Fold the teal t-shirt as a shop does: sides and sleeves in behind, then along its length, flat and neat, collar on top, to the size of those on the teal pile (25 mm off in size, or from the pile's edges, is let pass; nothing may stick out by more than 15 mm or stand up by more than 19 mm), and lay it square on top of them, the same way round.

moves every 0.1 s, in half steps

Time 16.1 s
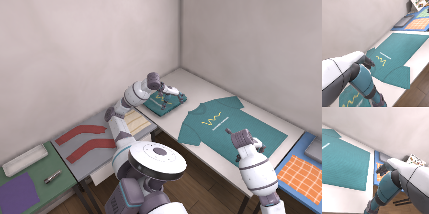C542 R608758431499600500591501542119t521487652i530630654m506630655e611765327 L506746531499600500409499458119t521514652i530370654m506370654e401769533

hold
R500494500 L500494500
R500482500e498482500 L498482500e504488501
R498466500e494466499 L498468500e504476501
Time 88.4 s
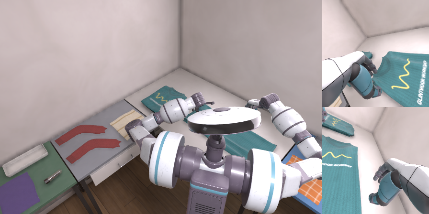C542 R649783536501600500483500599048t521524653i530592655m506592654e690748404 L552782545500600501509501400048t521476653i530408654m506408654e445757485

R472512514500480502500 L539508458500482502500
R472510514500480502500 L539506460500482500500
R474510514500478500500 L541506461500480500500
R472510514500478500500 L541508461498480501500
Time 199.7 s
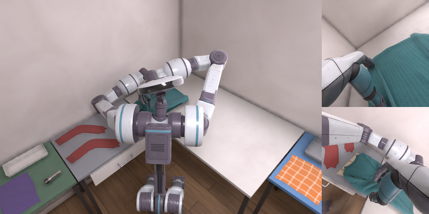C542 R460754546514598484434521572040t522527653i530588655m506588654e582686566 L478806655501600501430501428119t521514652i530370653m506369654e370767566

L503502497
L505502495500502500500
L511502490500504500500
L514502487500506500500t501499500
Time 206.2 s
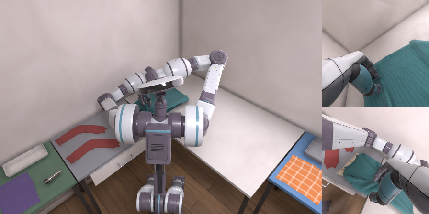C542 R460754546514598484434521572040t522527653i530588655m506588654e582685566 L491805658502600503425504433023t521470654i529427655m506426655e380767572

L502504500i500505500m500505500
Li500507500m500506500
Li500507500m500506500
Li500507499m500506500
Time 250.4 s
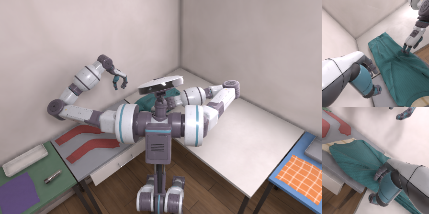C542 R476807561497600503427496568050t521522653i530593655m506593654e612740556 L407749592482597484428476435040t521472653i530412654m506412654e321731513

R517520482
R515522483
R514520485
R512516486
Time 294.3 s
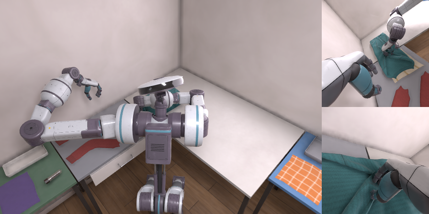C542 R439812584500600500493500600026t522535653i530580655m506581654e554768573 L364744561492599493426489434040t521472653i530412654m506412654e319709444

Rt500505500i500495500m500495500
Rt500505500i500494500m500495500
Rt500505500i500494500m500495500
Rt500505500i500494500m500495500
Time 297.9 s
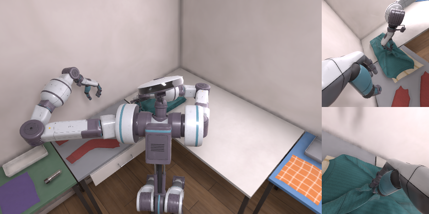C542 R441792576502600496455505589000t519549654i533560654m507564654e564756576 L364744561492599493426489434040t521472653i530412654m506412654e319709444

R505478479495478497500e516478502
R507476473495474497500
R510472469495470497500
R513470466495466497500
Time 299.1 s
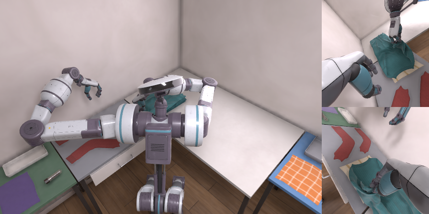C542 R449776555514599495408515536000t519550654i533560654m506565655e574744575 L364744561492599493426489434040t521472653i530412654m506412654e319709444

R514488475497474497500
R511490480499478498500
R508492483499484498500
R505496489499488498500
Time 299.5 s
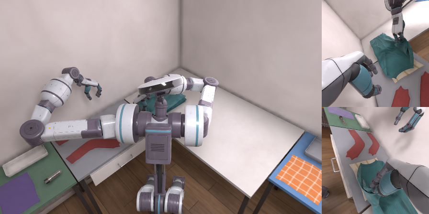C542 R452774550517599497404517520000t518550654i533560654m506565655e575743575 L364744561492599493426489434040t521472653i530412654m506412654e319709444

R503498495
hold
hold
hold
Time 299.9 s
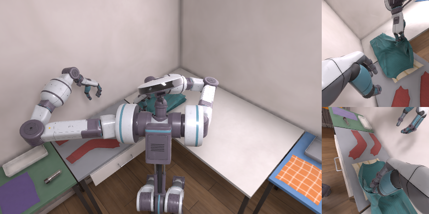C542 R452774549517598497403518517000t518550654i533560654m506565655e575743575 L364744561492599493426489434040t521472653i530412654m506412654e319709444

hold
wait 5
R498500500500504500500 L497500497
R498500501500508500500 L495498497500500498500
R497500505500512500500 L489494493
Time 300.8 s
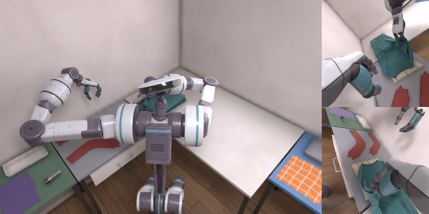C542 R452774550517598496404518521000t518550654i533560654m506565655e575743575 L363743560492599493426490434040t521472653i530412654m506412654e319709443

R494500507502518500500 L486492490
R492500508502522500500 L481492487500500498500
R491500510502526500500 L479490485
R489500512502530500500 L475488484502500499500
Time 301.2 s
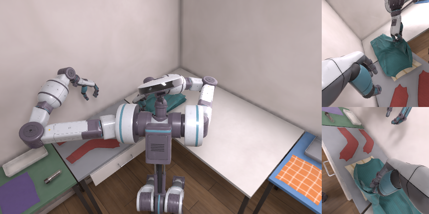C542 R450774552516598494409517538000t519550654i533560654m506565655e573742576 L359741558493600494426491434040t521472653i530412654m506412654e320709439

R486502513504534501500 L476486482502500499500
R486502515504534499500 L474486481
R486502515504532499500e471482509 L473488483500500498500
R484500517506530500500e473480510 L475488484
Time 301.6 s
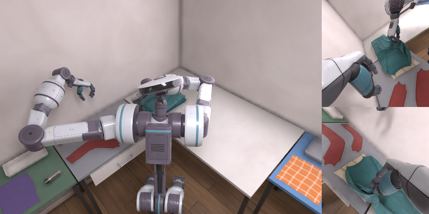C542 R447774555515599492421517559000t519550654i533560654m506565655e569740577 L354739554495600495426493433040t521472653i530412654m506412654e321709434

R484502517506530500500 L477490484502500499500
R484502517507528498500 L479490486502500499500
R484504517507526498500 L482492489
R482502516507522498500 L487494493
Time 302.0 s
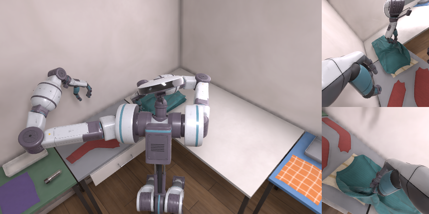C542 R444775558515599493434515574000t519550654i533560654m507565655e562737579 L350736551496600497426495433040t521472653i530412654m506412654e322709431

R483504518505522495500 L493496496
R481506518508520494500e459476508
R479508519510520494500e459454508
R479512519511518490500e455434507
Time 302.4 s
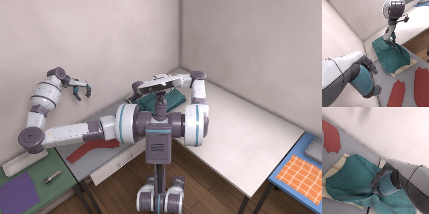C542 R440776563518598496447513584000t519550654i533560654m507565655e554732581 L350736551496600496426494433040t521472653i530412654m506412654e323709431

R479516519511516488500e445440505 Le498508500
R477520519514516487500e437440503
R474524520514514485500e430436499 L500502500
R474524522513514483500e426450498
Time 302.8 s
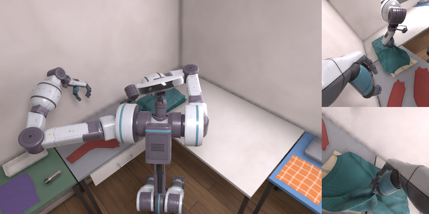C542 R435781567528596502458511590000t519550654i533560654m507565655e541719581 L349736551496600496426494433040t521472653i530412654m506412654e322710431

R474526522513512483500e423472495
R474532520511510482500e431500497
R473526524511510482500e435514496
R476532521508510483500e439524495
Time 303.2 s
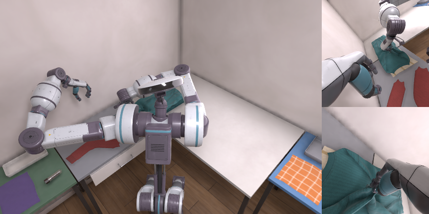C542 R430787572541591505467510594000t519550654i533560654m507565655e526718581 L349736551496600496426494433040t521472653i530412654m506412654e322710431

R474528522508508485500
R474532520505506487500
R474534520505504487500
R476534523505504487500e456532493
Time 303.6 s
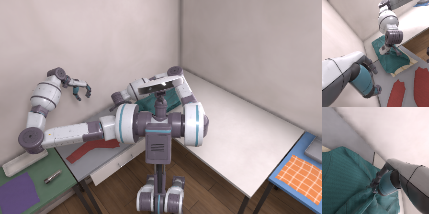C542 R425793576551586506472510596000t518550654i533560654m507565655e515720579 L349736551495600496426494433040t521472653i530412654m506412654e322710431

R476536523505504489500e461552492
R479536519504504491500e467564492
R480530516504502493500e471560491
R485528513504502493500e477552492
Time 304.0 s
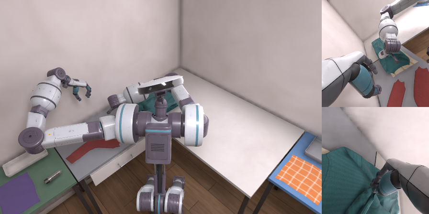C542 R421800580557582506476510596000t518550654i533560654m506565655e508732577 L350736551496600496426494433040t521472653i530412654m506412654e322710431

R487520511503500495500e481534493
R490516508503500497500e487520495
R492512506
R496508501500500498500
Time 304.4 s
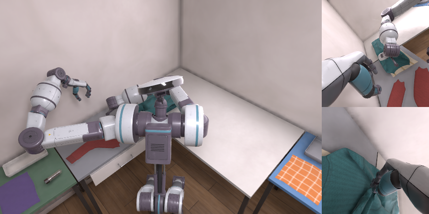C542 R419803582559581507476509597000t518550654i533560654m506565655e504737576 L349736551496600496426494433040t521472653i530412654m506412654e322710431

hold
R500500500
hold
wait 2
R500506498e502514499
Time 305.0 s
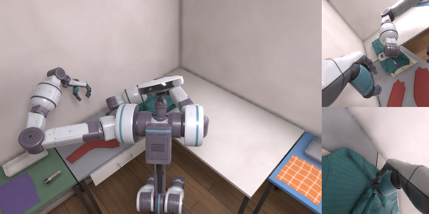C542 R420804582559580507476509597000t518550654i533560654m506565655e504737576 L350736551496600496426494433040t521472653i530412654m506412654e322710431

R499512496e502524499
R501516496e500524498
R501514496e500518498
R500508498
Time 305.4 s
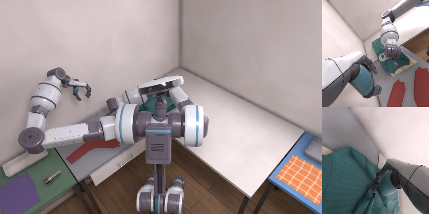C542 R420806581559580507476509597000t518550654i533560654m506565655e504742576 L349736551496600496426494433040t521472653i530412654m506412654e322710431

hold
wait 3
Rt506529488
Rt505521492i496491496m500496497
Rt504499497i497508500m499509499
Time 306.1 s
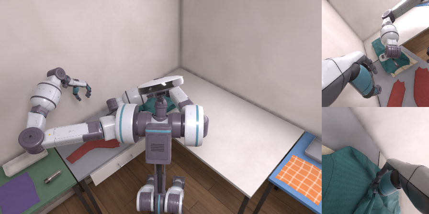C542 R420807581559580507476509597000t518550654i533561654m506566655e504742576 L350736551496600496426494433040t521472653i530412654m506412654e322710431

Rt503482500i499523501m500514500
Rt505478501i499523501m500519500
Rt502479501i498518500m500515501
Rt500490500i498509499
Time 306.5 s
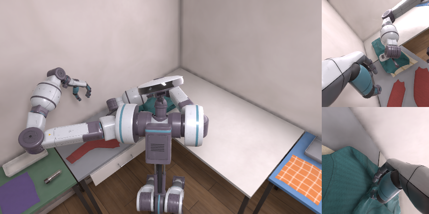C542 R420807581559580507476509597034t522530654i530585655m506586654e504742576 L349736551496600496426494433040t521472653i530412654m506412654e322710431

Rt500497500m500503500
Ri500501500
hold
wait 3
R496496499
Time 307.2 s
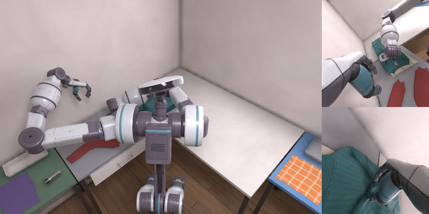C542 R420807581559580507476509597040t522527654i529588655m506589654e504742576 L349736551496600496426494433040t521472653i530412654m506412654e322710431

R488488497
R483480496e482478498
R479474493e480470497
R485468494500498500500e488468499
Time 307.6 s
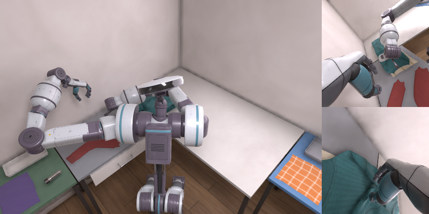C542 R417803580559580507476509597040t522527654i529588655m506589654e501739575 L349736551496600496426494433040t521472653i530412654m506412654e322710431

R493460496500496502500e500470502
R504454493496490507500e524472510
R512448486493482513500e548474516
R520448484488476516500 L503500503
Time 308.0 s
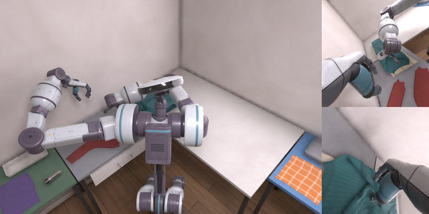C542 R416794579555583510468510594040t522527654i529588655m506589654e505733577 L349736551496600496426494433040t521472653i530412654m506412654e322710431

R523450481485470517500e580470520 L509502506
R525456482484470517500e582454518 L516508510498500501500
R525458482484472515500e577458515 L519510513
R529464482484476515500e578466511 L524514518497500503500
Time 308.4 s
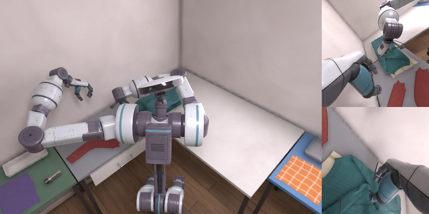C542 R421784575542590512448514584040t522527654i529588655m506589654e521725580 L352738553495600495426493433040t521472653i530412654m506412654e322710433

R531466485483478512500e579460507 L530514522497500503500
R535466490483478510500e582464504 L539516526497500505500
R539470491483478510500 L542518529497500505500
R545470495481478510500 L544520531497500505500
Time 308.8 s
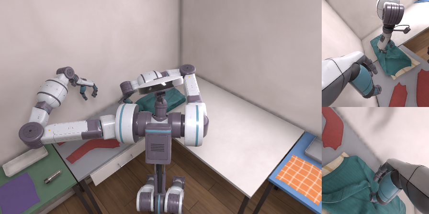C542 R427777572533594508433517572040t522527654i529588655m506589654e538719581 L359741558492599493426489434040t521472653i530412654m506412654e319709440

R550472498482480508500 L545518534497500505500
R554474499482480506500 L547516534497500503500
R556476499482480506500 L546516532497500503500
R560478500482480506500 L546516532497500505500
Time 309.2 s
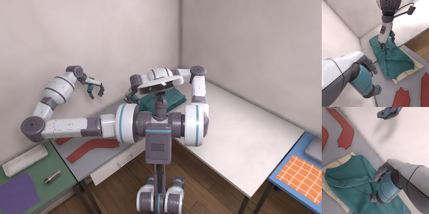C542 R438771571527596502422521559040t522527654i529588655m506589654e556722580 L369745565489599490426485434040t521472653i530412654m506412654e317709451

R564478501482480506500 L546514532495500505500
R561484503483482504500e576532484 L544512529
R554488505483486502500e564534485 L539510526497500503500
R547492503485488501500e551526486 L532508522
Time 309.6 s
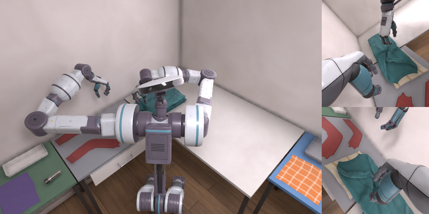C542 R449768571524597495415523547040t522527654i529588655m506589654e572728577 L377747570486598487427481434040t521472653i530412654m506412654e315712464

R540492504490490500500e540516487 L526508519500500502500
R533496502492492498500 L519506513500500502500
R523498499494494499500 L514504510
R512500501 L507502506
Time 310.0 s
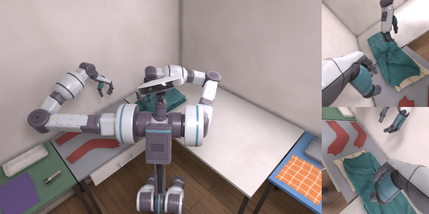C542 R457767571524597490411526538040t522527654i529588655m506589654e579731575 L382749574484598486427479434040t521472653i530412654m506412654e314715472

R504500501
hold
hold
hold
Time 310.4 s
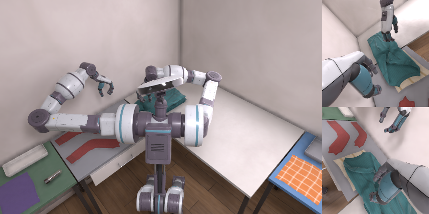C542 R458766571524596490411526538040t522527654i529588655m506589654e579731575 L383749574484598486427479434040t521472653i530412654m506412654e314715472

R510498500 L507500506t500501500i500499500m500499500
R523494499 L514500512
R537490501 L520500517
R547488501 L527500523
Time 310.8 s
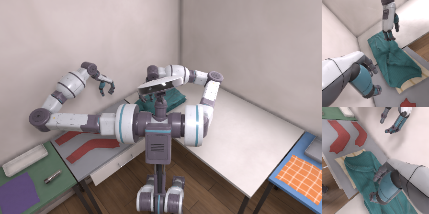C542 R462765571524596490411526538040t522527654i529588655m506589654e583731573 L385749576484598486427479434042t521473653i530411654m506411654e314716476

R560486500500500502500 L536500528
R571484503 L541500533
R585482507e580494458 L551502537
R592480510e584492453 L558504541
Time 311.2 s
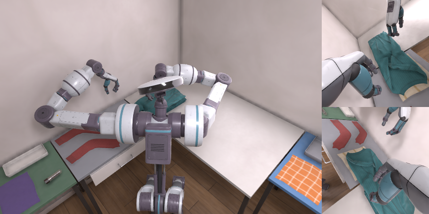C542 R476762572523597490411525538040t522527654i529588655m506589654e597731566 L393749583485598486427479434042t521473653i530411654m506411654e315722490

R596482513e585496447 L560504542
R595486515e582502444 L560504540
R594490521500500500500e578504441 L559504537500500498500
R593496525500500502500e571508439 L559508537
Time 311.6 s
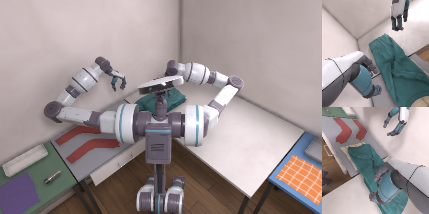C542 R496759575523597491411525538040t522527654i529588655m506589654e615731554 L406750591485598486427480434042t521473653i530411654m506411654e319730508

R592498529 L557508535
R591498533 L559506535502502500500
R590500535500498500500 L560510531e529516565
R590500537 L561512529502500499500e529514559
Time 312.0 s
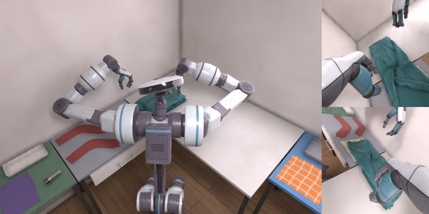C542 R516759582521597491410523537040t522527654i529588655m506589654e628734541 L418752598485598487427480435042t521473653i530411654m506411654e325736523

R589500539500498500500 L562514526
R589500541502496500500 L562518524502500499500
R581500541502496500500e534500455 L565520520502500499500
R571500536500498502500e526498463 L567522519
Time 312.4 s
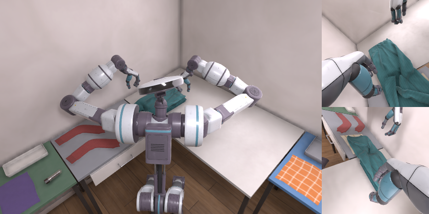C542 R534759590520598492409522535040t522527654i529588655m506589654e637735531 L432755603487598488427482434042t521473653i530411654m506411654e332740535

R558498533500498500500e519498474 L566524516502500499500
R547500528500498500500 L566526514503500497500
R534500521 L567528512
R525500516 L565528512503500497500
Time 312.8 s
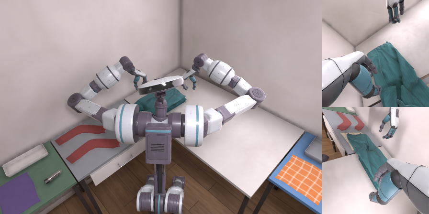C542 R544759596520598492408521534040t522527654i529588655m506589654e640735526 L446761606488599489427484434042t521473653i530411654m506411654e340745546

L565530512
R503500503500498500500 L564530510503500497500
L564530510
L562530509503500497500
